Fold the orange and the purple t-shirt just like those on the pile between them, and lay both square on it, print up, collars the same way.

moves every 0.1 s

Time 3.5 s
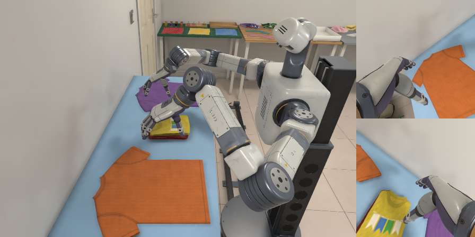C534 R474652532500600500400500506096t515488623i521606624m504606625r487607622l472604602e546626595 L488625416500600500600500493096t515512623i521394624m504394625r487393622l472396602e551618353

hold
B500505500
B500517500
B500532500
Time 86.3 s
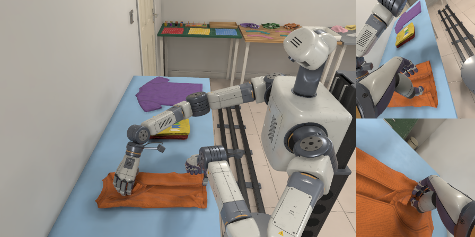C534 R452699421486599498479495402010t516538622i521561624m504565624r487562622l472564609e522647500 L522683423500600500528500404044t515483624i521423625m504423625r487423622l472421609e547645320

Rt500502500i500498500m500498500r500498500l500498500
R499500499t500502500i500498500m500498500r500498500l500498500
Rt500502500i500498500m500498500r500498500
R500500499t500502500i500498500m500498500r500498500l500498500
Rt500502499i500498499m500498500r500498500l500498500
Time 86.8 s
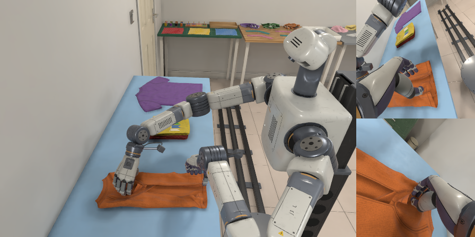C534 R452698421486599498479495402005t516541622i521559624m504562624r487560622l472562609e522647500 L522683423500600500528500404044t515483624i521423625m504423625r487423622l472421609e547645320

Rt500502499i500498499m500498500r500498500l500498500
Ri500498500
Rt500501500
hold
Rt500501500m500499500r500499500l500499500
Rt500502500i500499500
Rm500498500r500499500l500499500
Rt500502500i500498499r500499500l500499500
Rr500498500l500498500
Rt500503499i500497499m500499500
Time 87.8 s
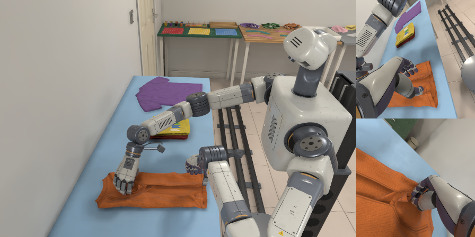C534 R452699421486599498479495402000t516543622i521557624m504559624r487556622l472558609e522647500 L522683423500600500528500404044t515483624i521423625m504423625r487423622l472421609e547645320

R500499499
R500496499502500501500
R500493498505500502500m500499500
R500492497507500502500
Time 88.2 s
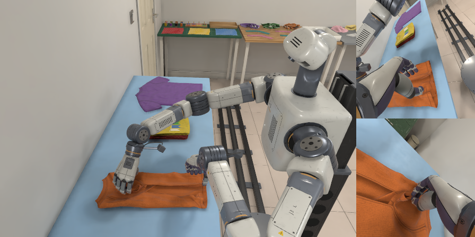C534 R452697421484599503479499402000t516543621i521556624m504558624r488555622l472557609e521645499 L522683423500600500528500404044t515483624i521423625m504423625r487423622l472421609e547645320

R501492495507500502500r500499500e496485492
R501493495508500503500l500499500
R501495494509499503500
R500497494511499504500
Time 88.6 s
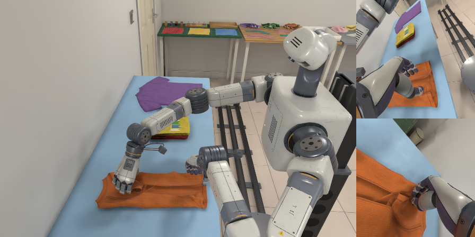C534 R452694419480597514479510403000t516543621i521556624m504557624r488554622l472556609e520640495 L522683423500600500528500404044t515483624i521423625m504423625r487423622l472421609e547646320

R500499493512499504500
R500501492512498504500
R500503491512497504500
R500505491512497504500
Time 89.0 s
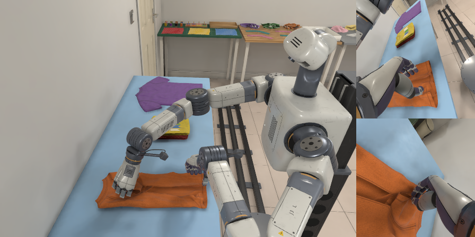C534 R451695416474592530481526405000t516543621i521556624m504557624r488554622l472556609e520636486 L522683423500600500528500404044t515483624i521423625m504423625r487423622l472421609e547646320

R500506491511497503500
R500506492509497503500
R500504495507497503500
R500503498
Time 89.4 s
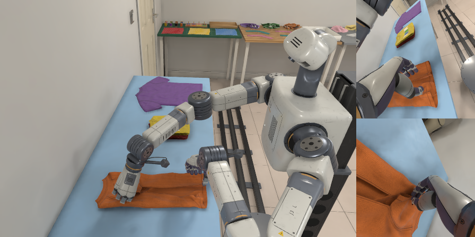C534 R451697414469586540484536408000t516543621i521556624m504557624r488554622l472556609e522635477 L522683423500600500528500404044t515483624i521423625m504423625r487423622l472421609e547646320

L500500500
hold
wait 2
R500499499498500500500
R500497498496500500500t500499500i500499500m500501500r500502500l500502500
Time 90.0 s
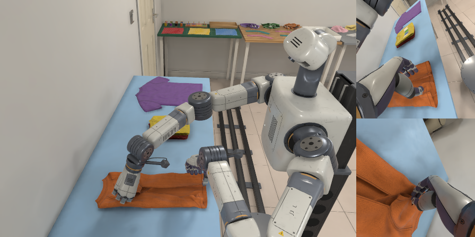C534 R451697414469586540484536408000t516543621i521556624m504557624r488554622l472556609e522635477 L522683423500600500528500404044t515483624i521423625m504423625r487423622l472421609e547646320

R500497498494500501500t499493502i500503501m500504501r500506500l500506500
R500497497493500501500t499486503i500508501m500508501r500511500l500508500
R500497496493500501500t499486502i500510501m500508501l500507500
R500496495493500501500t500491501r500507500l501507500
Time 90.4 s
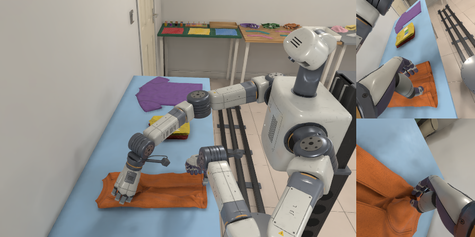C534 R451695412468590531483527405017t515531624i521563625m504564625r487564622l472564609e521636481 L522683423500600500528500404044t515483624i521423625m504423625r487423622l472421609e547646320

R500495495494500501500t500493500i500506500m500505500r500506500l501508500
R500493495494501501500t500494500i500505500m500504500r500505500l500507500
R501489497494503499500t500495500i500504500m500504500r500505500l500505500
R503485500495505497500l500503500e498492510
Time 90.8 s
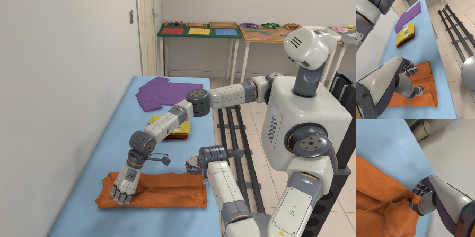C534 R451693410468592524481518403031t515524624i521570625m504570625r487571622l472572609e520636485 L522683423500600500528500404044t515483624i521423625m504423625r487423622l472421609e547646320

R509479503494507496500i500501500e496489518
R516477507494510495500e496489526
R523477515493513493500e496488536
R531480521492515492500e498490545
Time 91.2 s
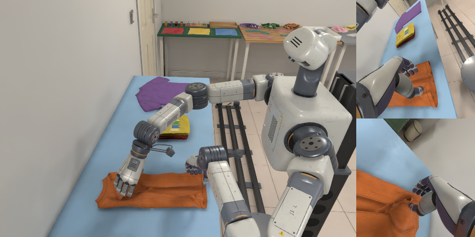C534 R458684413477595519470512405033t515523624i521571625m504571625r487572622l473574609e519632495 L522683423500600500528500404044t515483624i521423625m504423625r487423622l472421609e547645320

R536483527492516492500
R540487531492517492500
R542491533492518494500
R542495534492518495500
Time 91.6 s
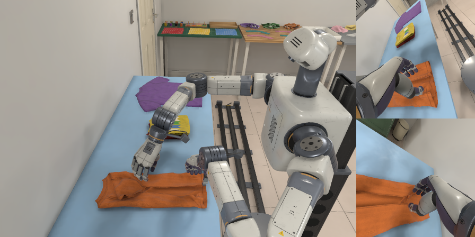C534 R474678424490599511449505414033t515523624i521571625m504571625r487572622l473574609e521630517 L522683423500600500528500404044t515483624i521423625m504423625r487423622l472421609e547645320

R539498535492517495500
R535500536493517495500
R531502534495516496500
R528503533495515497500e518502535
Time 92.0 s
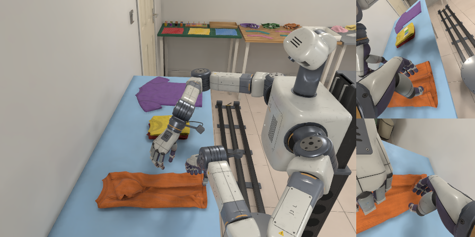C534 R489678438497600502430500429033t515523624i521571625m504571625r487572622l473574609e528633535 L522683423500600500528500404044t515483624i521423625m504423625r487423622l472421609e547645320

R523504530496514497500e517502530
R518503526498512497500
R510502515499507498500
hold
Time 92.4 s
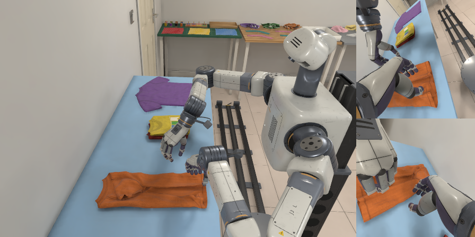C534 R497679448500600498419499441033t515523624i521571625m504571625r487572622l473574609e534634546 L522683423500600500528500404044t515483624i521423625m504423625r487423622l472421609e547646320

R500500501
hold
R500500500
B500504500
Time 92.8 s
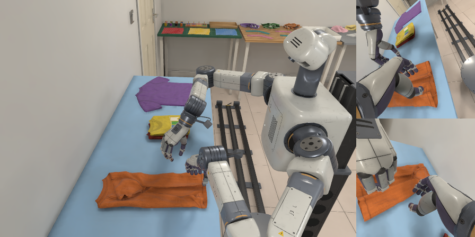C534 R497679449500600498419499441033t515523624i521571625m504571625r487572622l473574609e534634546 L522683423500600500528500404044t515483624i521423625m504423625r487423622l472421609e547646320

B500517500
B501533499
R500500495501500500500 B501543499
B500545499
